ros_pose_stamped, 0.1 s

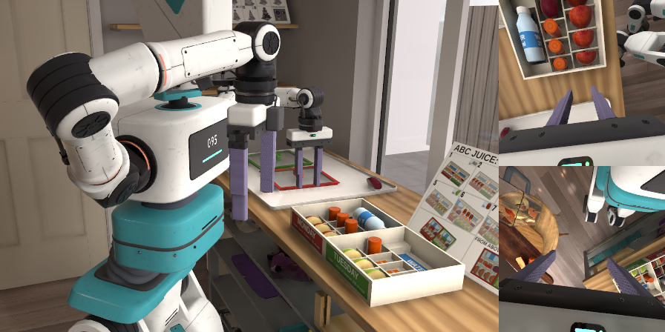R 316 -197 1098, 0 0 -100, 0 100 0, 128. L 260 447 913, 1 0 -100, -79 -61 -1, 46. Base. Camera 578 -937 1394, -33 90 -29, 94 34 0
right_pose: {position: {x: 0.3156, y: -0.1971, z: 1.0982}, orientation: {x: 0.000, y: -1.000, z: -0.001, w: 0.001}}
right_gripper: {position: 0.1280}
left_pose: {position: {x: 0.2597, y: 0.4474, z: 0.9128}, orientation: {x: -0.897, y: 0.443, z: -0.005, w: 0.001}}
left_gripper: {position: 0.0458}
base: {forward: 0.0000, left: 0.0000, turn_left: 0.000}

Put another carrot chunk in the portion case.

right_pose: {position: {x: 0.3157, y: -0.1971, z: 1.0981}, orientation: {x: 0.000, y: -1.000, z: 0.000, w: 0.000}}
left_pose: {position: {x: 0.2098, y: 0.4906, z: 0.9133}, orientation: {x: -0.895, y: 0.446, z: 0.000, w: 0.003}}
